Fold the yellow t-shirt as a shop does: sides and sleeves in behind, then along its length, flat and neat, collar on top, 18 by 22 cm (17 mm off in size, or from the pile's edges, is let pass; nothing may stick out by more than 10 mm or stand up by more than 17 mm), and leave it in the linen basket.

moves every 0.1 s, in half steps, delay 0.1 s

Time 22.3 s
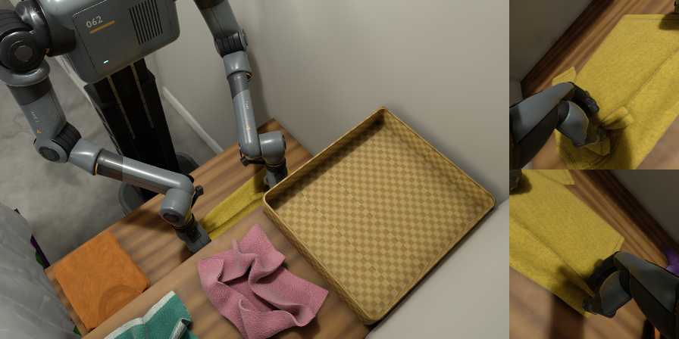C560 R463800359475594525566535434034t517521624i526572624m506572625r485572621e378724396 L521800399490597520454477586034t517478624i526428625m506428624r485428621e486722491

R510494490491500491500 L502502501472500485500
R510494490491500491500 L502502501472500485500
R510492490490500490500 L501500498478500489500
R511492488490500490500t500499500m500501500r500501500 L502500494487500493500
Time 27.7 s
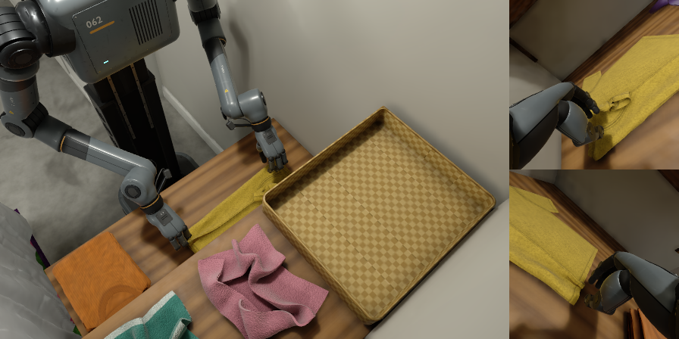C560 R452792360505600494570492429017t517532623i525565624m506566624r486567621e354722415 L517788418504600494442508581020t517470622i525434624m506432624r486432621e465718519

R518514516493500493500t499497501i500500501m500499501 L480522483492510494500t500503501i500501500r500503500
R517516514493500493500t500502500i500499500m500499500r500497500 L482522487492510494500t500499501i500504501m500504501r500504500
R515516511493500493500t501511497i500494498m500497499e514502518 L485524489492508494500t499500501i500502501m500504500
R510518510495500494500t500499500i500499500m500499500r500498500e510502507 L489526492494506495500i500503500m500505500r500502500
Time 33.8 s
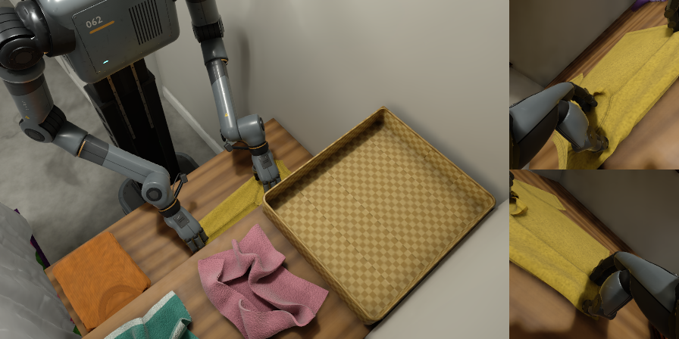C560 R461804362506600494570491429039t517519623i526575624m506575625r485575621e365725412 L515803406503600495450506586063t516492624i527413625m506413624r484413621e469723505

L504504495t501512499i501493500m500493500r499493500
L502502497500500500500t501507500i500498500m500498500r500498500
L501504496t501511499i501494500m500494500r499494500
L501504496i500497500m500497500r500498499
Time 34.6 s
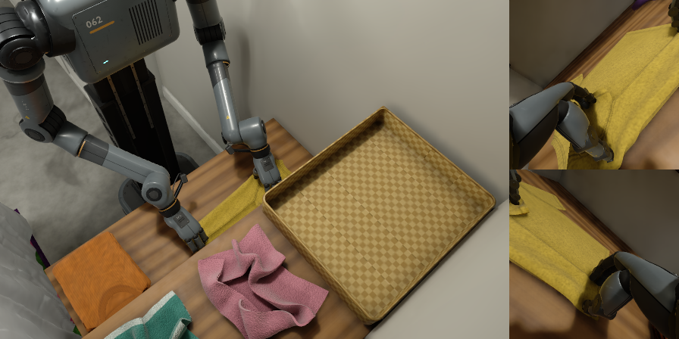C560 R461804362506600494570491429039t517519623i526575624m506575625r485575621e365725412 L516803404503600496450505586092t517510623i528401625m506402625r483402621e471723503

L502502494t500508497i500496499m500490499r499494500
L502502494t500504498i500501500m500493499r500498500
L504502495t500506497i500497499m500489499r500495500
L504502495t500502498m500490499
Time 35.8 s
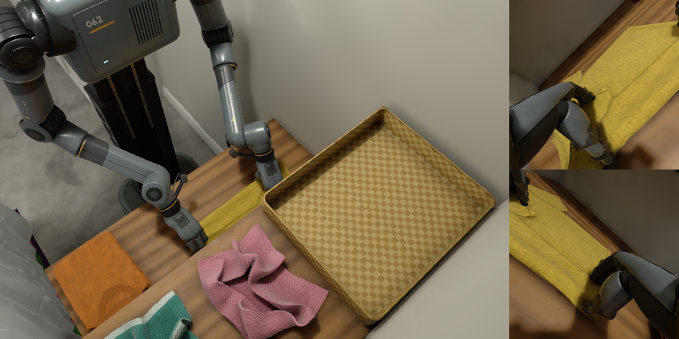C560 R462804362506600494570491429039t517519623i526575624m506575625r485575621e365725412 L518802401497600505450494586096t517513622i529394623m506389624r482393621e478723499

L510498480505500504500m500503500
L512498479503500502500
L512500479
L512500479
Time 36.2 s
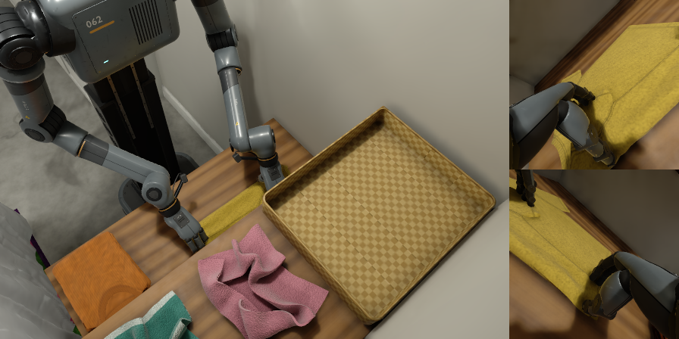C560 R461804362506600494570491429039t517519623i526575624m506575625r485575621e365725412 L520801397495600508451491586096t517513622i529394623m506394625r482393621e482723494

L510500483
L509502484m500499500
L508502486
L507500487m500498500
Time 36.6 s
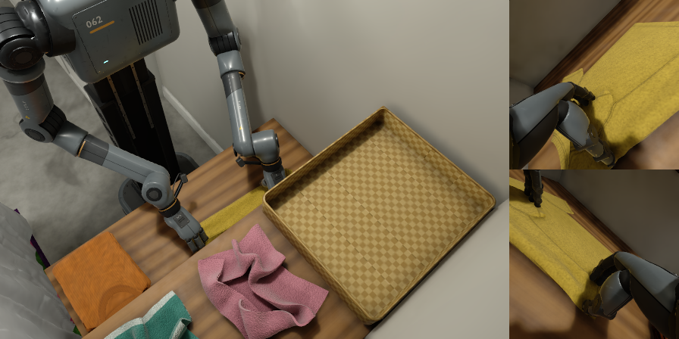C560 R461804362506600494570491429039t517519623i526575624m506575625r485575621e365725412 L522801394495600508451491587096t517513622i529394623m506394625r482393621e483723491

hold
hold
hold
hold
L502502497t500499500i499505502m500499500r500504500
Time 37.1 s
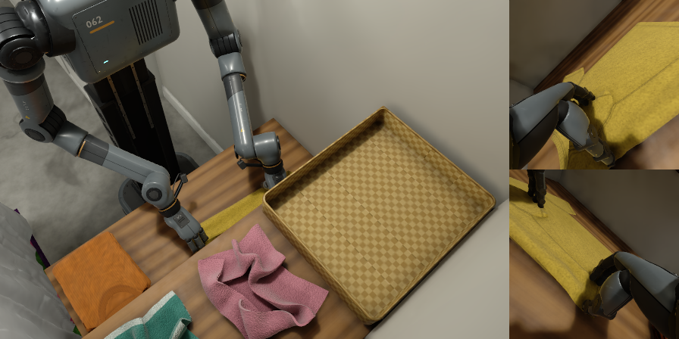C560 R461804362506600494570491429039t517519623i526575624m506575625r485575621e365725412 L523801393495600508451491587096t517513622i529394623m506393625r482393621e484723490

L502502494502500501500t500493502i499508502m500502500r501509500
L503500492t499498500i500503501r500502500
L505500494502500501500t499495501i500503500m500505500r500503500
L504502495m500505500
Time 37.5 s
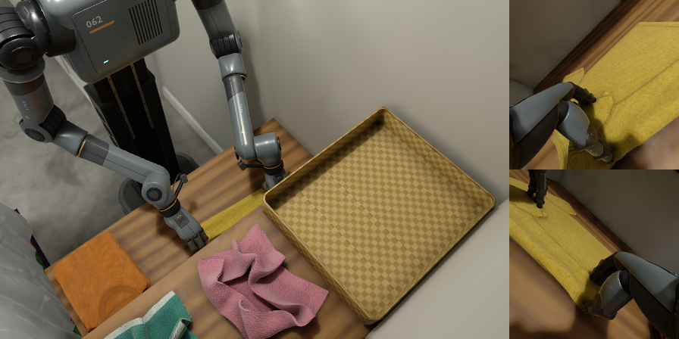C560 R462804362506600494570491429039t517519623i526575624m506575625r485575621e365725412 L523801392495600508451490586095t517509623i528400625m506396625r482398621e485723488

L502502497t500490502i500504501m500501500r500505500
L502502497t501479503i499509502m500504501r500505500
L504502495t500496500i500504500m500505500
L504502495498500499500i500501499m500505500r500503500
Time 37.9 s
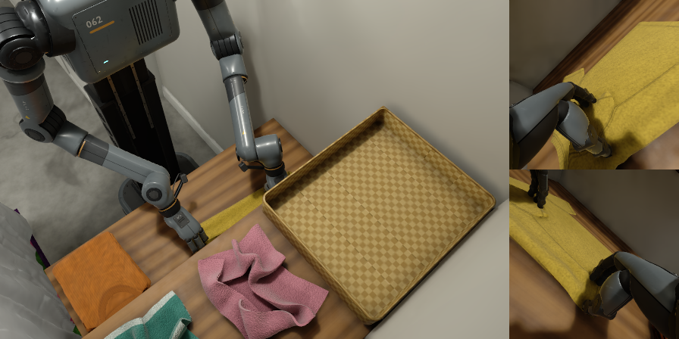C560 R461804362506600494570491429039t517519623i526575624m506575625r485575621e365725412 L524801391495600509451490586075t517495625i528406626m506400625r483403621e485723487

L504504495t500506498m500504499r500504500
L502504497497498498500t500501499i500501499m500505500
L502504497495498496500t500487501i500507501r500504500
L500504500492500494500t501471499i499516501m500509501r500504500
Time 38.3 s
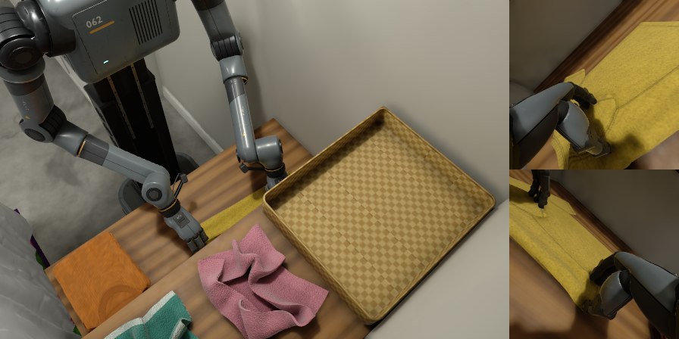C560 R462804362506600494570491429039t517519623i526575624m506575625r485575621e365725412 L525802389497600506450493586076t517499624i528407625m506406624r483408621e484723487

L499504502489500495500t501469497i499517500m500510500r500505500
L499506502489500495500t501484498i499510499r501506500
L499506502492500494500t499523500i501489499m500495500r500497500
L498506503494500495500m500491500
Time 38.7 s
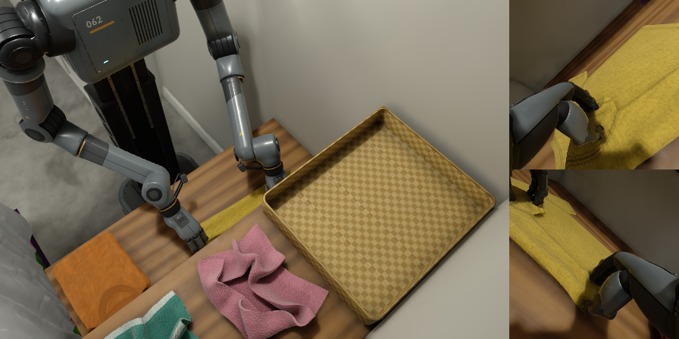C560 R462804362506600494570491429039t517519623i526575624m506575625r485575621e365725412 L525803389501600499450501587036t518471622i526422625m506415624r484414621e481724489

Lm500491500
Lt500512499m500493500
L500500500t500509499m500494500
Lm500495500
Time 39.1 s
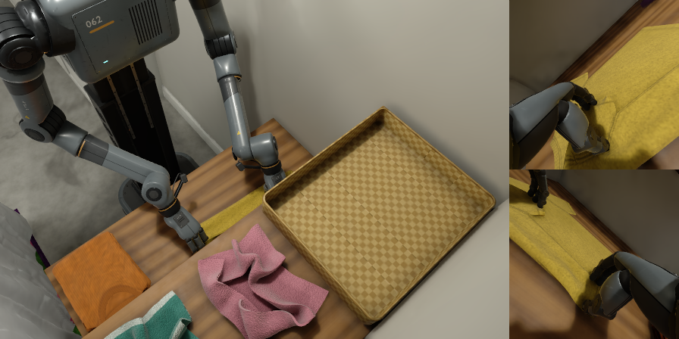C560 R461804362506600494570491429039t517519623i526575624m506575625r485575621e365725412 L524803390502600497450504587071t516496624i528409625m506408624r483408621e480724489

Lt500504500
Lt501502500
Lm500499501
Lt501499500
L501502498m500500501
L500504500t500498500
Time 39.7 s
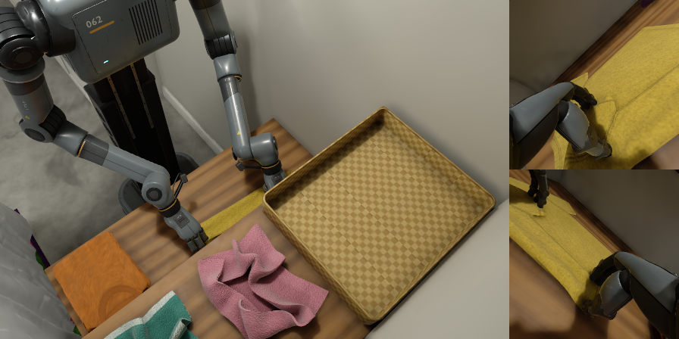C560 R462804362506600494570491429039t517519623i526575624m506575625r485575621e365725412 L524803389502600497450504587078t517501623i528409625m506406625r483408621e480724489

L499504502t500498500m500501500
L498504503
L496504505t500498501
L495504506m500502500
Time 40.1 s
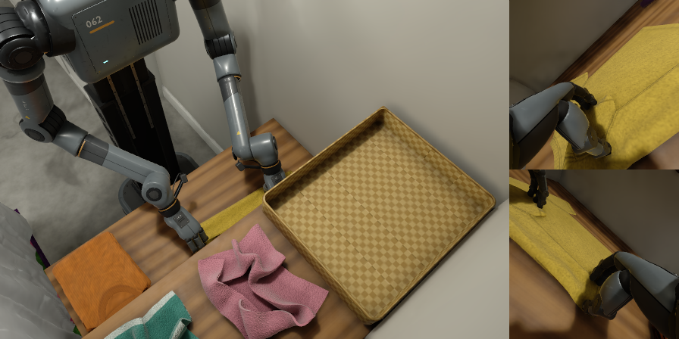C560 R461804362506600494570491429039t517519623i526575624m506575625r485575621e365725412 L524803390502600497450504587076t517500623i528409625m506406625r483408621e480724490

L494504508t500498500
L492504511
L491504513m500502500
L492504511t500501500m500503499
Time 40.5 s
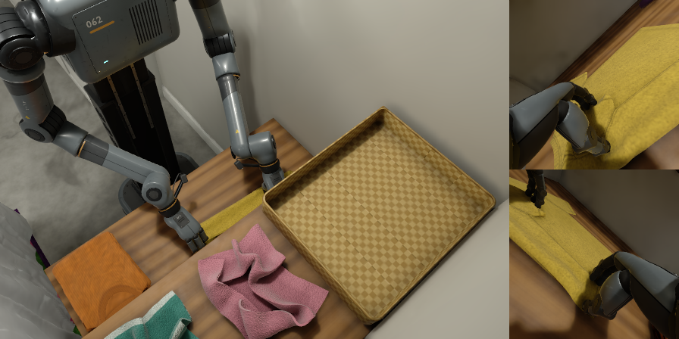C560 R461804362506600494570491429039t517519623i526575624m506575625r485575621e365725412 L523803391502600497450504587073t517497624i528409625m506406625r483408621e478724492

L493504513
L493504513
L493504510t500502500m500501500
L494502508
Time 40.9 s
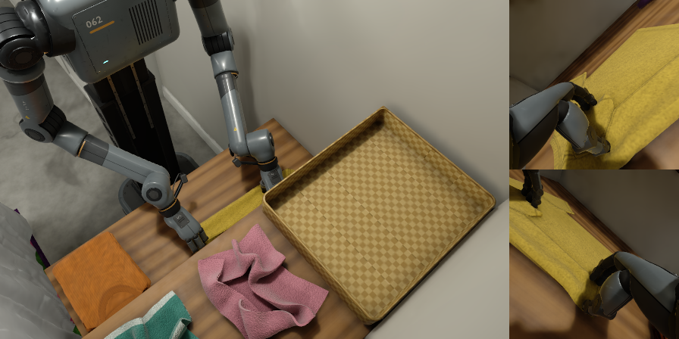C560 R461804362506600494570491429039t517519623i526575624m506575625r485575621e365725412 L521803393502600497450504587072t517497624i528409625m506409624r483408621e477724493

L494502508
L497504508m500501501
hold
Lt500502500m500500501
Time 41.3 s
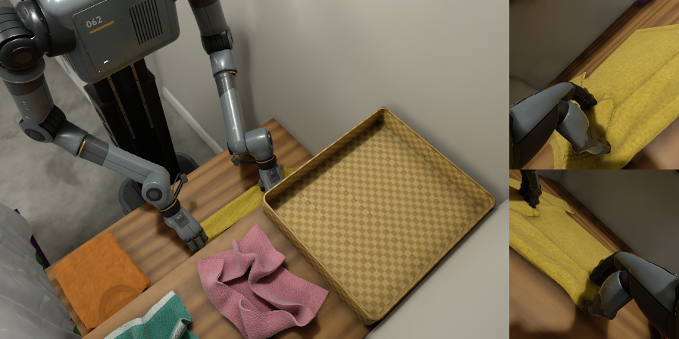C560 R461804362506600494570491429039t517519623i526575624m506575625r485575621e365725412 L521803394502600497450504587074t517499624i528409625m506408625r483408621e477724494

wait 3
L499500502
L499494502
L500490503
L500488503t500500499
L502488501t500499500
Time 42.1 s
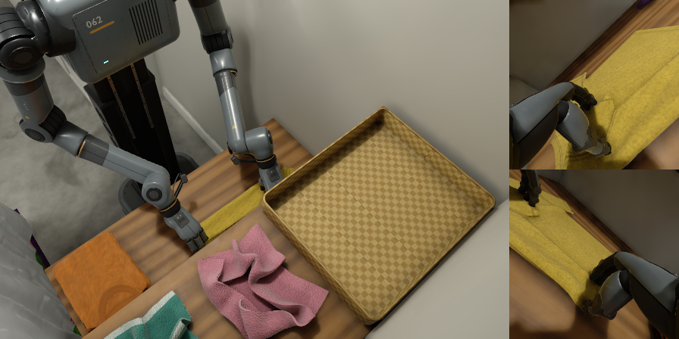C560 R462804362506600494570491429039t517519623i526575624m506575625r485575621e365725412 L521802395502600497450504587075t517500624i528409625m506408625r483408621e477724496

L503486500t500498500i500502500m500502500r500502500
L505486504500494500500t500496500m500501499r501506500
L511490508502486501500t500488500i500506500m500503499
L521490515503480502500t500496500i500504500m500504500r500503500
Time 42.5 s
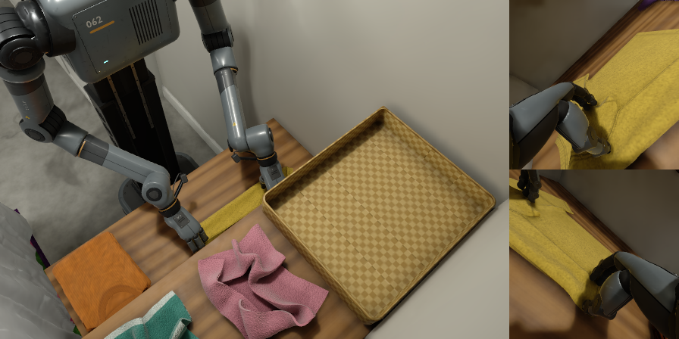C560 R462804362506600494570491429039t517519623i526575624m506575625r485575621e365725412 L521799396502600497447504585070t517497623i527410625m506410625r484412621e476724496

L528490523503480502500t500493500i500504500m500503500r500504500
L532492528503478502500t501482499i499511500m500508500
L535496527503478502500t500496500i500504500m500504500r500504500
L535500527503478502500t500499500i500504500m500505500r500504500
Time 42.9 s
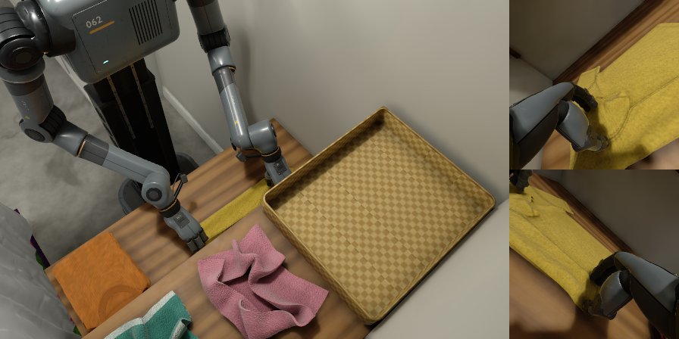C560 R462804362506600494570491429039t517519623i526575624m506575625r485575621e365725412 L528797400500600499434501576048t517482623i527419625m506416624r484416621e473724496

L535504527503480502500t500499500i500502500m500501500r501506500
L533510526503480502500t501486498i499509499m500504499
L530512524503480502500t500497500i500504500m500504500
L524514518503482502500i500503500m500505500r500504500e506500495
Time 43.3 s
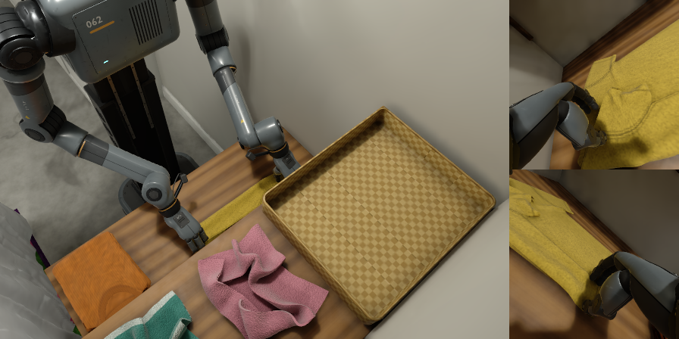C560 R462804362506600494570491429039t517519623i526575624m506575625r485575621e365725412 L535799406498600502424498564038t518477623i526425624m506420624r485422621e473725495

L516512512502486501500m500504501e512500497
L510512507502492501500t500499500i500501500m500499500e507500497
L502512504t500493499i500504499m500500499e502500497
L499510502t500499500i500501500m500501500
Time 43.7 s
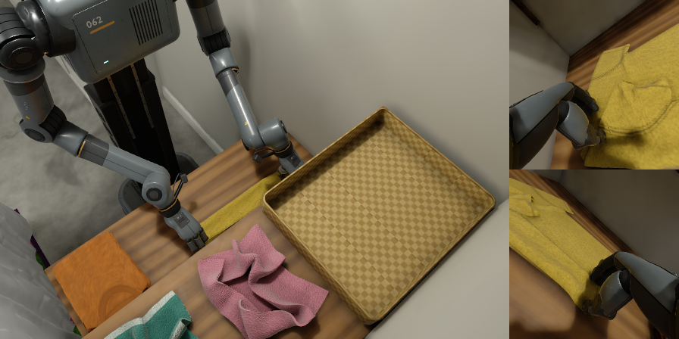C560 R462804362506600494570491429039t517519623i526575624m506575625r485575621e365725412 L538801409496600503418496558039t517479623i526426625m506423624r485425621e474725494

L500508500t500503500i500499500m500503500
L500508500
L500508500
L500508500
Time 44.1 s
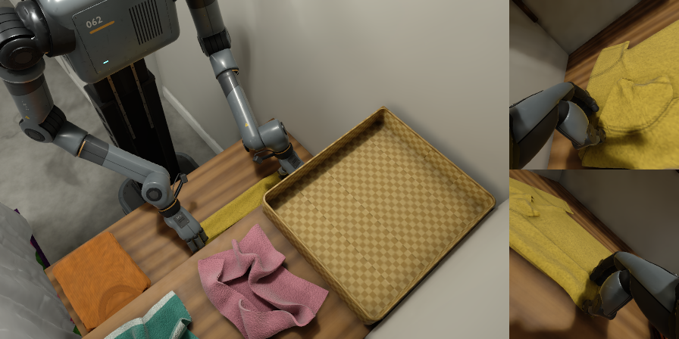C560 R461804362506600494570491429039t517519623i526575624m506575625r485575621e365725412 L538803409497600503418496558038t517480623i526426624m506425624r485425621e474725494

L500508500
hold
Li500498501
Lt500500501
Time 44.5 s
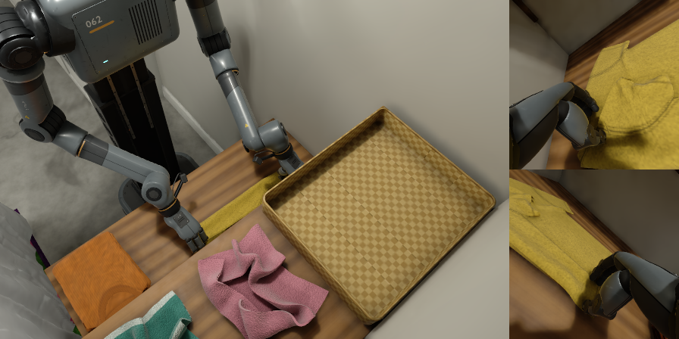C560 R461804362506600494570491429039t517519623i526575624m506575625r485575621e365725412 L538804409497600502418496558038t517481624i526428624m506425624r485425621e474725493

hold
Lt500502501i500495501m500499501r500499500
L498506503t500502500i501494501m500499500
L496506505500500500500t500503500i501493501m500499500r500498500
Lt500504500i501492501m500498500r500497500
L498506506i501493500r500499500
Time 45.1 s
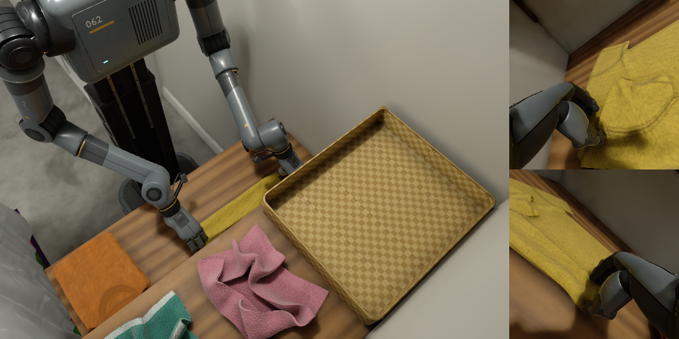C560 R461804362506600494570491429039t517519623i526575624m506575625r485575621e365725412 L538803409497600501418497558041t517482624i526426625m506424624r485424621e474725494

Lt500506500i501490500m500496500r500497500
L498506506t500504500i501493500m500499500r500499500
L498506506t500507499i501490500m500496500r500496500
L498506506501500498500t500505499m500498500
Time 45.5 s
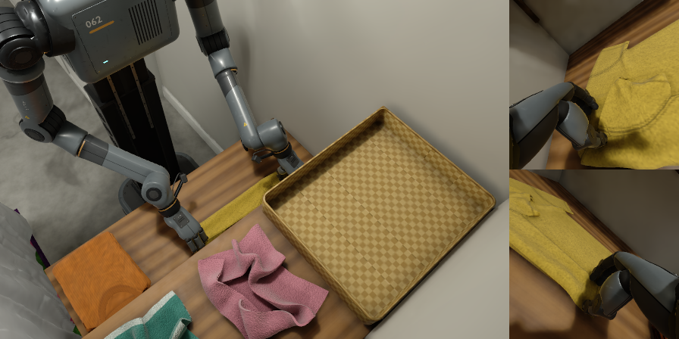C560 R461804362506600494570491429039t517519623i526575624m506575625r485575621e365725412 L537803410497600501418497558049t517486624i527420625m506421625r485422621e473725495

Lt500507499i501490499m500496500r500496500
L499506504m500497500r500497500
L501506506t500506500i501493499m500496500r500496500
L500506507t500505500i501494500m500496500r500496500
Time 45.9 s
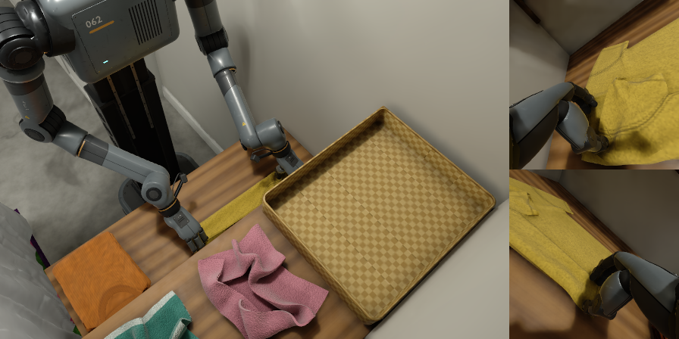C560 R461804362506600494570491429039t517519623i526575624m506575625r485575621e365725412 L537804410498600501418498558061t517493623i527413624m506417625r484417621e472725495

Lt500505500i501494500m500495500
L498504506500498500500t500504500m500495500r500497500
L498506506t500504500i500495500m500495500r500497500
L498506506t500504500i500495500m500494500r500496500
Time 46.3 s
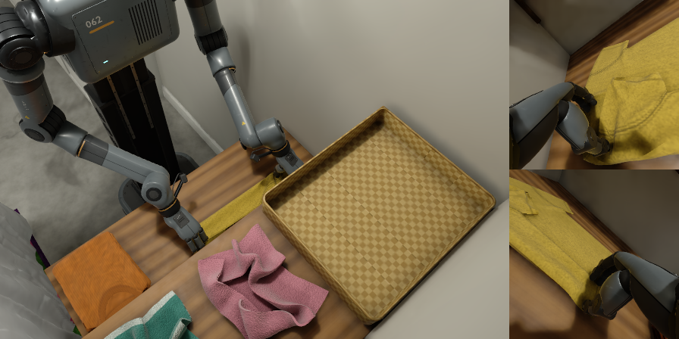C560 R461804362506600494570491429039t517519623i526575624m506575625r485575621e365725412 L536804411499600500418499557071t517497623i528408624m506412624r484413621e471725496

L500504507
L500504507t500504500i500496500m500494500r500496500
Lm500495500
L499506504i500499500
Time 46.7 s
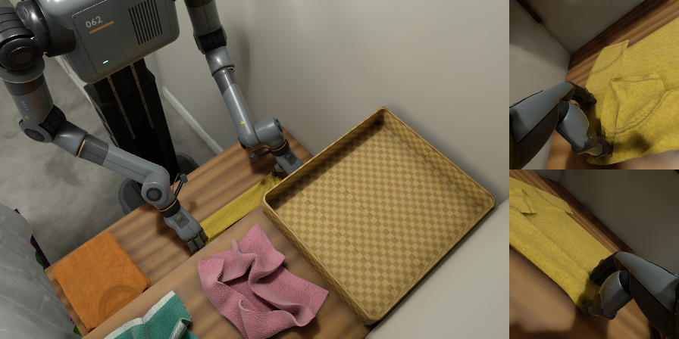C560 R461804362506600494570491429039t517519623i526575624m506575625r485575621e365725412 L536804412499600500418499557078t517501623i528405624m506407624r483409621e471725497

L499506504t500501500m500498501
Lt500494501i500502501m500501501r500504500
Lt500487501i499507501m500504500
Lt501480500i499511501m500507500
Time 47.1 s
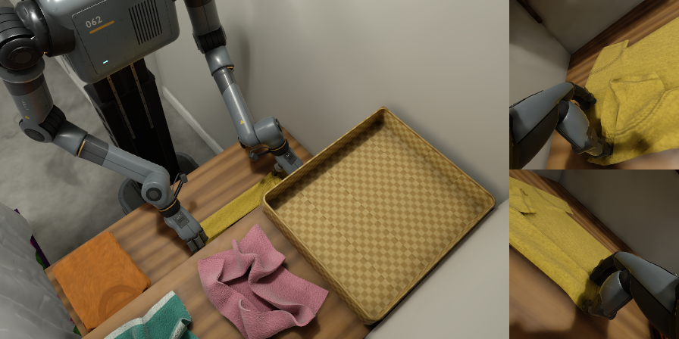C560 R461804362506600494570491429039t517519623i526575624m506575625r485575621e365725412 L536804412499600500418499557078t517499624i528405625m506405625r484410621e471725497

Lt501479500i499512501m500507500
Lt501486499i499510500m500506500r500503500
Lt500494499i499508499m500506500r501507500
Li499507499m500506500r501509500
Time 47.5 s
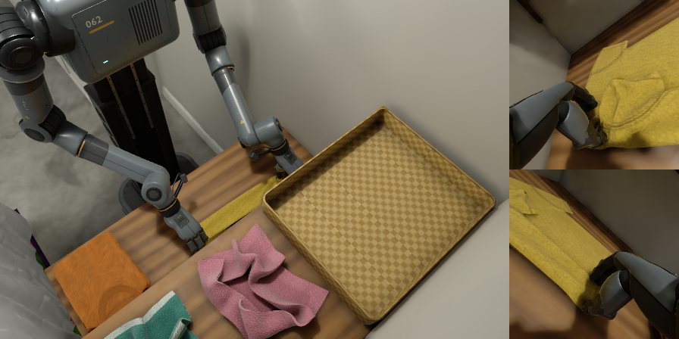C560 R461804362506600494570491429039t517519623i526575624m506575625r485575621e365725412 L536803412499600500418499557050t517480624i527415625m506413624r484413621e471725497

Li500506500m500506500r501509500
Lm500505500r501507500
L499506504i500504500m500504500r500505500
Lt499500500r500503500
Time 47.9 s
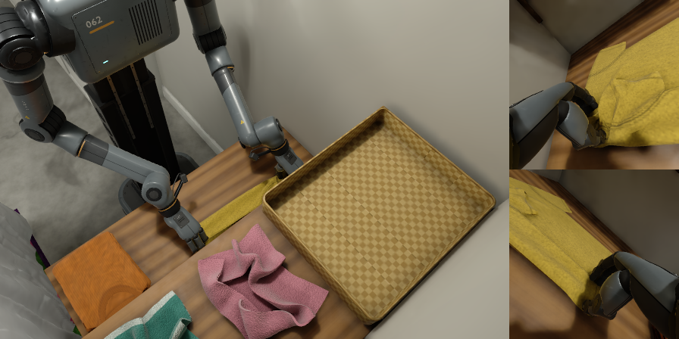C560 R461804362506600494570491429039t517519623i526575624m506575625r485575621e365725412 L536804412499600500418499557044t517480623i527419625m506420624r485424621e471725497

Lm500502500r500503500
Lt500501500
Lr500501500
Lt500508501i500496500m500494500r499493500
Lt499516501i501489500m500487500r499485500
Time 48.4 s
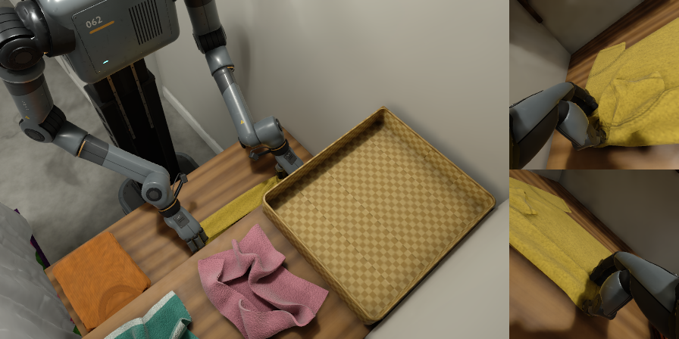C560 R461804362506600494570491429039t517519623i526575624m506575625r485575621e365725412 L536804412499600500418499557044t517482623i527420625m506422624r485425621e471725497

Lt499519500i501486500m500485500r499484500
Lt500516499i501487500m500489500r499486500
Lt500512499i501491500m500494500
Lt500508499i501494499
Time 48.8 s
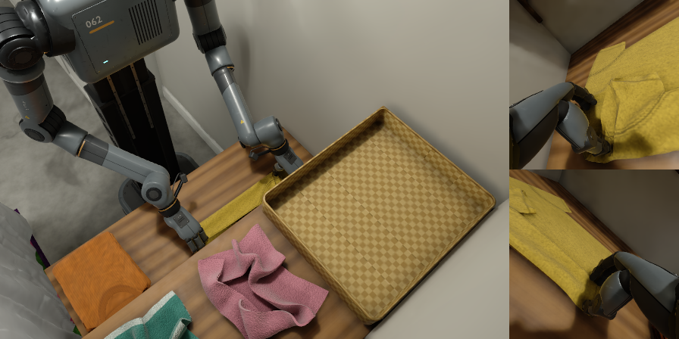C560 R461804362506600494570491429039t517519623i526575624m506575625r485575621e365725412 L536804412499600500418499557078t517501623i528406625m506407624r483407621e471725497

Lm500497500
hold
L503506502t501500500i500499500
Lt501499500
Lt501498501i500501501
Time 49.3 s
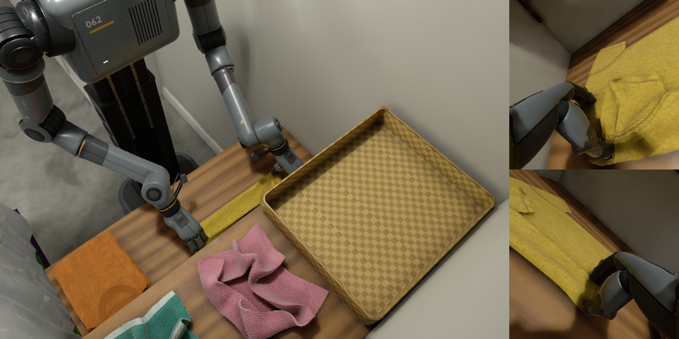C560 R461804362506600494570491429039t517519623i526575624m506575625r485575621e365725412 L536804412499600500418499557084t517504623i528403624m506406624r483406621e471725497

L502504504t500498501i500502500m500498501
Lt500497501
Li500501500m500501500r500503500
Li500499500r500504500
hold
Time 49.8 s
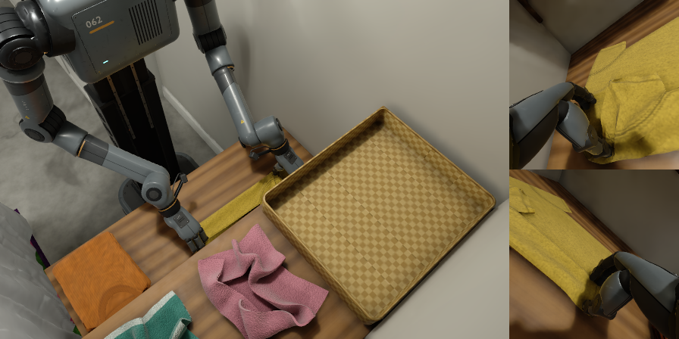C560 R461804362506600494570491429039t517519623i526575624m506575625r485575621e365725412 L536804412499600500418499557081t517503624i528404625m506406624r483409621e471725497

hold
L502504504
hold
hold
hold
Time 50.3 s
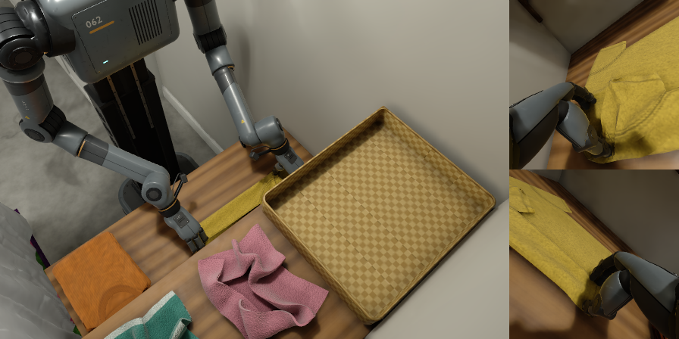C560 R461804362506600494570491429039t517519623i526575624m506575625r485575621e365725412 L536804413499600500418499557081t517502624i528404625m506406624r484410621e471725497

hold
L503504502
L503502502
L502500504r500498500
L500496503t499500500m500498500r500495500
L502492501r499494500
L500486500
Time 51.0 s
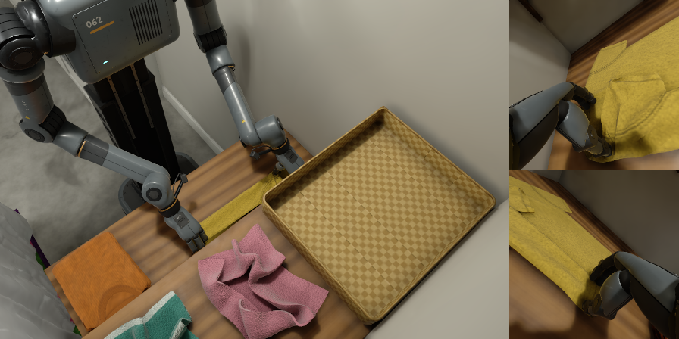C560 R462804362506600494570491429039t517519623i526575624m506575625r485575621e365725412 L537803413498600501418498557081t517502624i528404625m506405624r483407622e471725498

L500482500
L500480500
L500480500
L500482500
